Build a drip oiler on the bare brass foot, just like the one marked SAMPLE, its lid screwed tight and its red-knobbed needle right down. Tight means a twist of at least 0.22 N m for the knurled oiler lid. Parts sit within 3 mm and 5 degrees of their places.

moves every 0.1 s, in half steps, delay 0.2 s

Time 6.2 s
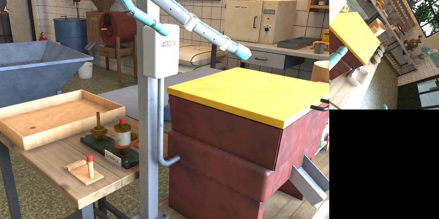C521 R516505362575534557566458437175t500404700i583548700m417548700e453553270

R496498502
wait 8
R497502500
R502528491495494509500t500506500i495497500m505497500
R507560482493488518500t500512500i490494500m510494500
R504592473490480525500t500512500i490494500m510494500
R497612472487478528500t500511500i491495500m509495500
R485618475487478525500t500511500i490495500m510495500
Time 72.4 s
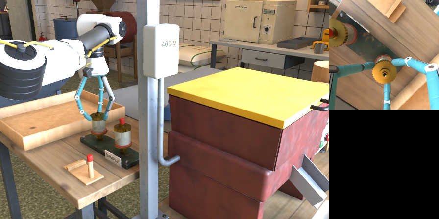C521 R446598487499600500418499558048t500471698i530508699m479522699e425538401

R495478496498504499500t500498500i501500500m499501500
R496446489498506499500t500497500i502501500m499501500
R495432462501520498500t500493501i504506500m492499500
R493448420503540497500t500495501i502508500m491496500
R490480383503558497500t500505502i491503501m501489501
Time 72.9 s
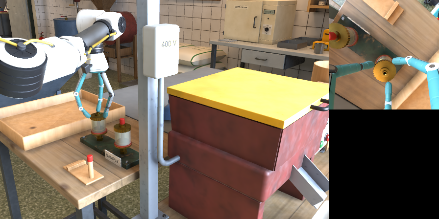C521 R446592485500600500421500562056t500466698i533510699m475525699e426536399

R490504363503566497500t500511501i488499501m507489501
R493518360503570497500t500511500i489497500m509492500
R499522359501574498500t500503499i496499499m503497499
R506520363502576501500t500512497i486492496m514492496
R515516368499576504500t500504500i497498500m503498500
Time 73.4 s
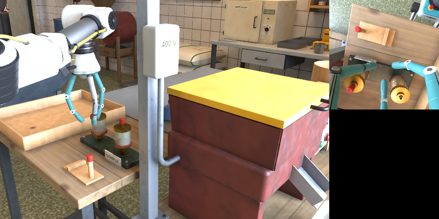C521 R446592458503600502458500591037t500475699i522513699m478513699e422531371

R521516388499568504500t500508498i490494497m511494497
R523518418498552506500t500497502i504502502m496502502
R518518450499532504500
R509510476499516502500
Rt500499500
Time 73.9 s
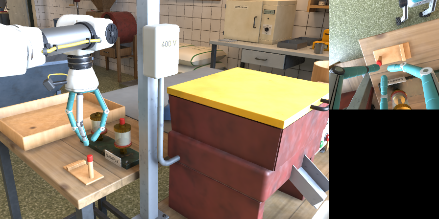C521 R450597436500600500502500600026t500480699i516510699m484509699e417520353

Rm499501500
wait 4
R496498502
hold
hold
hold
R497522500
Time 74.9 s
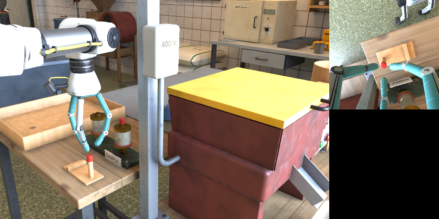C521 R450597435500600500505500600030t500479699i518510699m481511699e416519352

R498546499499500502500
R497556497
R498548499t500503500i498499500m502499500
R497530497t500505500i496498500m504498500
Rm504498500
Rt500505500i496498500m504498500
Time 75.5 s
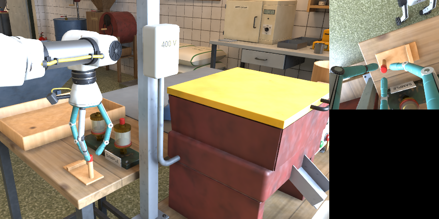C521 R451606434499600499505501600027t500480699i517510699m482510699e416523353

Rt500505500i496498500m504497500
Rt500505500i496498500m504497500
Rt500505500i496498500m504497500
Rt500500499i501500500m501500500
Rt500505498i494496497m506496497
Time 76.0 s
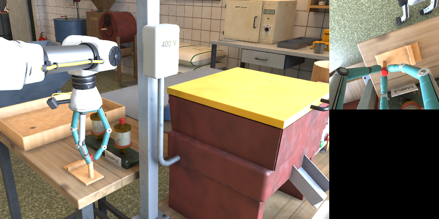C521 R450608434499600499505501600014t500488700i512507700m488507700e416523353

Rt500510496i487492494m513493494
Rt500514495i482490492m517490492
R497482500i483490493m516491493
R497456500
R499432502
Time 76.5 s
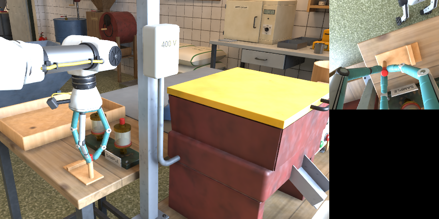C521 R450607434499600499505501600010t500489698i511507699m490506699e416523353

R497420500
R494414508501492498500
R485412519504478498500
R477416543505458497500
R473422574505436497500
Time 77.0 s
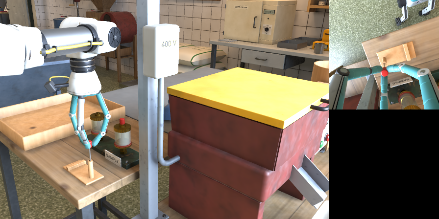C521 R450593435500600500502500600010t500490698i511507699m490506699e417518352

R476432602505422497500
R482444620505416497500
R489456628503416497500
R493466631501418498500e537530626
R496478634498420499500e537504628
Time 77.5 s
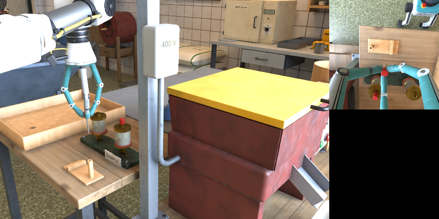C521 R446579453501600505454496589010t500490698i511507699m490506699e423526369

R499488634496422499500e534484629
R499496621494428498500e526480620
R497502598493438496500e519476600
R494504567494454498500e512476567
R495502535
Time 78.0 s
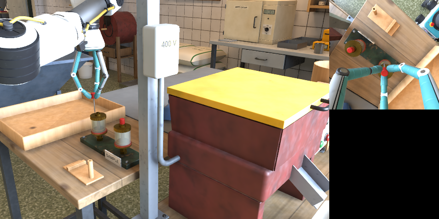C521 R446576481499600502413498550010t500490698i511507699m490506699e430525396

hold
R499498502
hold
hold
R496506502
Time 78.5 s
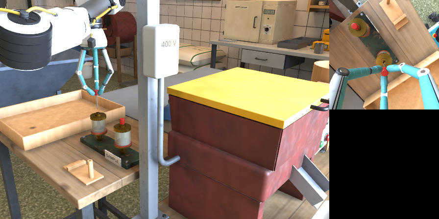C521 R446577487499600500407499536010t500490698i511507699m490506699e431523401

R496516502500500497500
R494522501
R496526502
R496534502
R497542500
